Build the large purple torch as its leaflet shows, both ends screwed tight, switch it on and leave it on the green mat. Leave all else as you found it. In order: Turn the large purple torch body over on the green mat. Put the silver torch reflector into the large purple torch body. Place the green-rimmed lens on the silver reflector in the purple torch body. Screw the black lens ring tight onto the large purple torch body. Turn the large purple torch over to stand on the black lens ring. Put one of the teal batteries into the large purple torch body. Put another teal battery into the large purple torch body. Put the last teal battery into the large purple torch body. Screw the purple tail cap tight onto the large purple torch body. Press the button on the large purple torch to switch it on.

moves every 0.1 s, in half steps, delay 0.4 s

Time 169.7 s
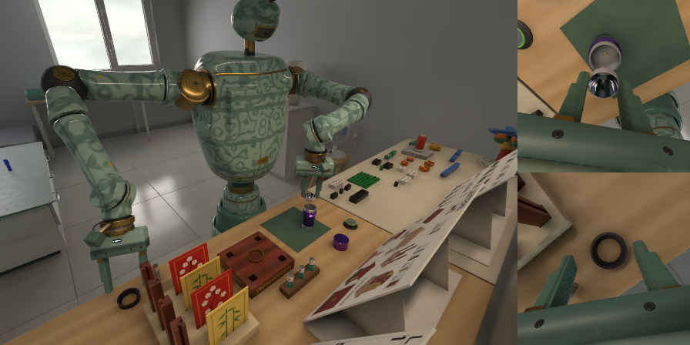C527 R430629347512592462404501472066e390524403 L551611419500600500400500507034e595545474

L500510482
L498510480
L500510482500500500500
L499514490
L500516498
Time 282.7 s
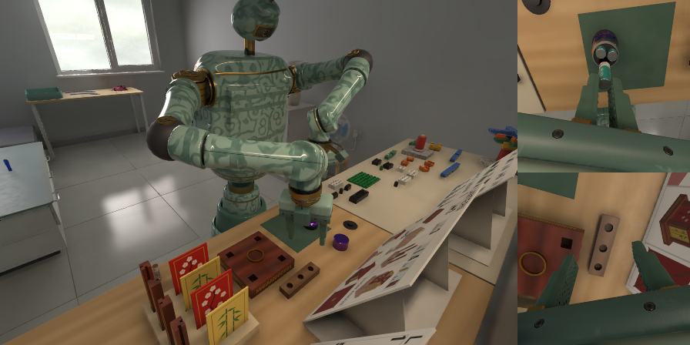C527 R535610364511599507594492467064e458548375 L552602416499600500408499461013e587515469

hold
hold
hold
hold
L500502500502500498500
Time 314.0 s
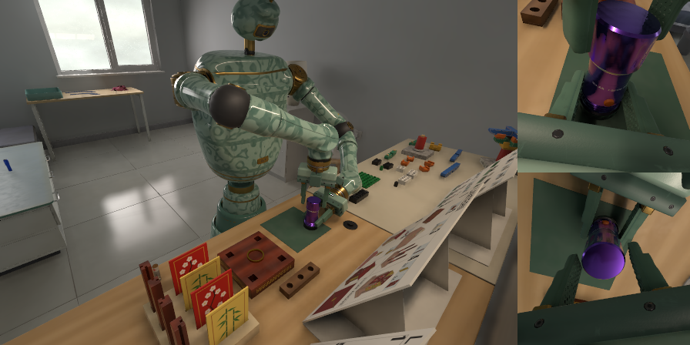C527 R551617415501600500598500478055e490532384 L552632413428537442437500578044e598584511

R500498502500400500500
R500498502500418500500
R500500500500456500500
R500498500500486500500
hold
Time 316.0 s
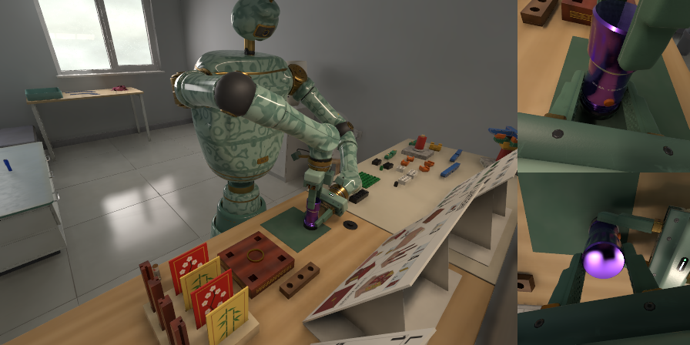C527 R551617415500600500551500586044e493526386 L552632413428537442437500578044e598584510

R498500502500600500500
R498500502500598502500
R498500502500600502500e492524495
R498500502500600500500
R498500502498598500500
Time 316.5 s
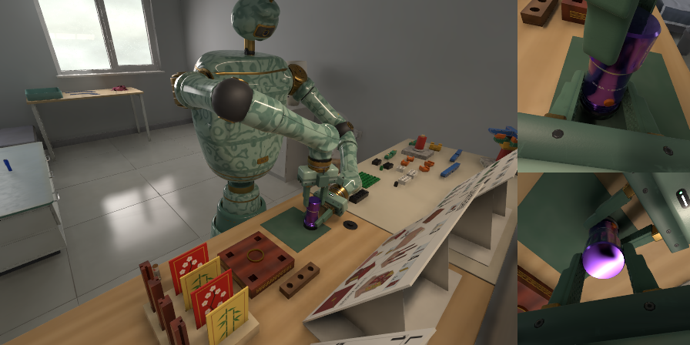C527 R551617414500600501599500513044e492530385 L552632413428537442437500578044e598584511

R500500502500598502500
R500500502500600502500
R500500502500600500500
R500500502498600500500
R500500502500600500500
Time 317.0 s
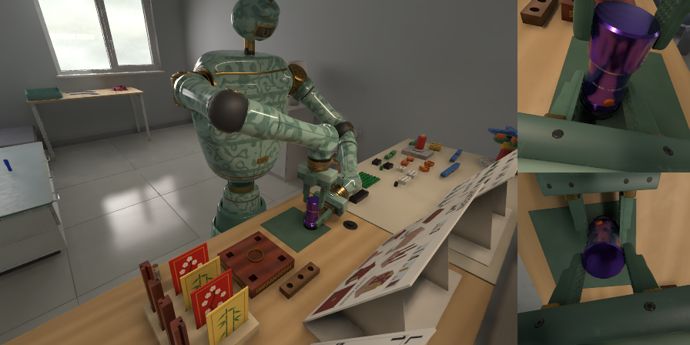C527 R550617415500600500568500427044e490535384 L551632413428537442437500578044e598584511

R500500500500600500500
R500500500500600502500
R500500500500600502500
R500500502500602500500
R500500502500600500500
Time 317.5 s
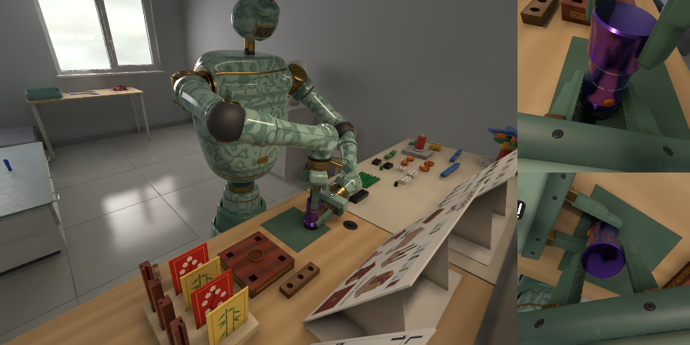C527 R551617415500600501479501402044e488541383 L552632413428537442437500578044e598584511

R500500500500600502500
R500500500500598502500
R500500500500598500500
R500500500500600500500e494532505
R500500500500600500500
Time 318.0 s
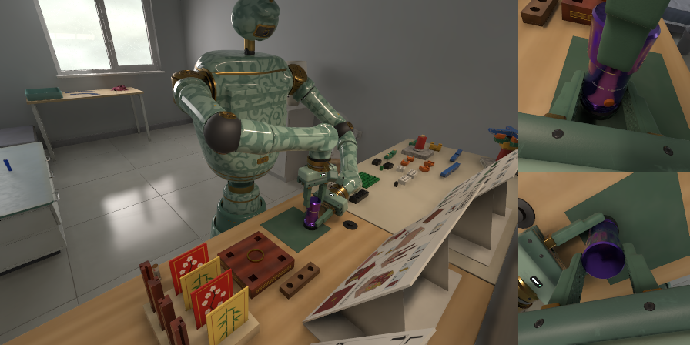C527 R551617415500600500407500463044e486547383 L552632413428537442437500578044e598584510

R500500500500600500500
R500500500500600500500
R500500500500592500500
R500500500500554500500
R500500500500518500500
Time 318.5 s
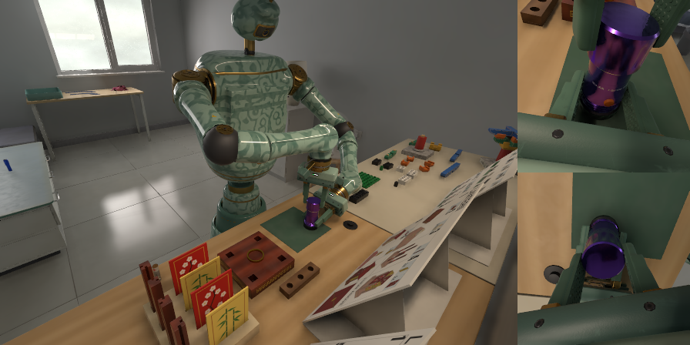C527 R551617415500600500416500555044e485555385 L552632412428538442437499578044e598584510

hold
hold
R500500500500500500514
R500500500500500500512
hold
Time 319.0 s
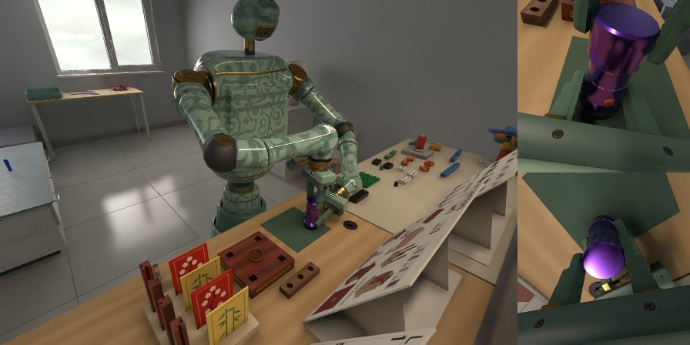C527 R551617415500600500466500594044e484560386 L552632412428537442437500578044e598584510

hold
R498498502500492500500
R498498502500456500500
R500500502500420500500
R500498502500404500500
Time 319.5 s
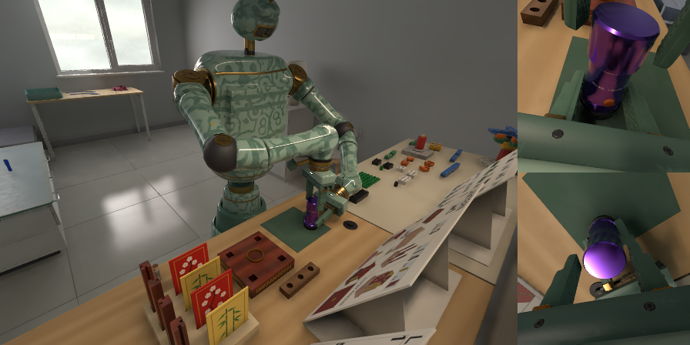C527 R551617415500600500466500594056e484561386 L552632412428537442437500578044e598584511

R500498502502402500500
R498498500502400500500
R498498500500402500500
R498498502500400500500
R500498502500400500500
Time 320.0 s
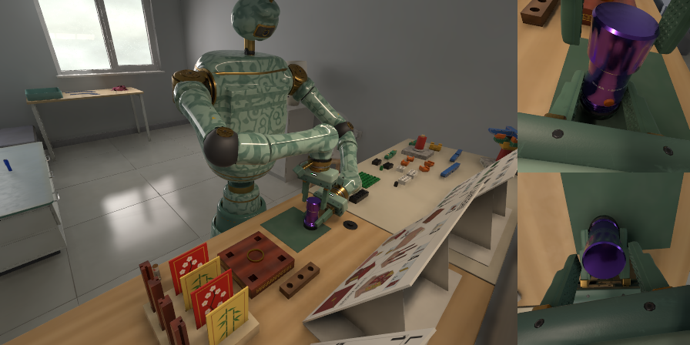C527 R551617415500600500418500557056e485556385 L552632413428537442437500578044e598584511

R500498500500400500500
R498500500500402500500
R498500502502400500500
R498498502502400500500
R498498500500402500500
